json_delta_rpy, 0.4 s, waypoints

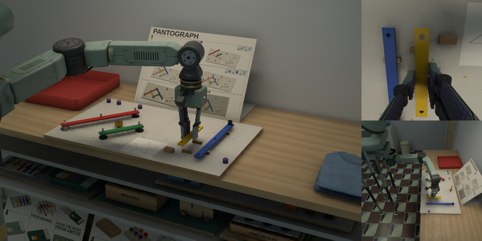R 665 -422 66, 0 0 -100, 5 100 0, 19. Base. Camera -768 -976 753, 85 35 -39, 38 -92 0

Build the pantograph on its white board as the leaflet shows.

{"arm": {"position": {"x": 2.8, "y": 78.7, "z": 27.4}, "rotation": {"roll": 0.3, "pitch": 0.0, "yaw": 8.7}, "grip": 0.08}}
